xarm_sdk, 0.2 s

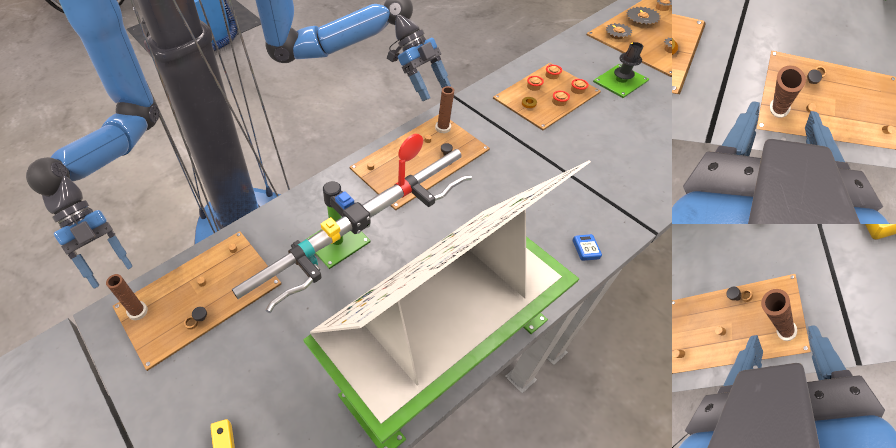R 428 -449 110, 70 0 -71, -1 -100 -1, 62. L 432 451 110, 71 -1 -71, 0 -100 1, 62. Base. Camera 1191 -371 973, -52 33 -79, 60 80 -6
right.set_servo_cartesian([428.1, -448.8, 110.5, -179.4, -44.7, -0.9])
right.set_gripper_position(561)
left.set_servo_cartesian([431.7, 451.3, 110.3, 179.3, -45.0, 0.2])
left.set_gripper_position(561)
base.move(0.0, 0.0, 0.0)

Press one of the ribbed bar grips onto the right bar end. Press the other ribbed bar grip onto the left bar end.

right.set_servo_cartesian([443.3, -448.5, 89.9, -179.7, -44.8, -0.4])
left.set_servo_cartesian([445.6, 450.7, 89.3, 179.9, -44.8, 0.3])
base.move(0.0, 0.1, 0.0)
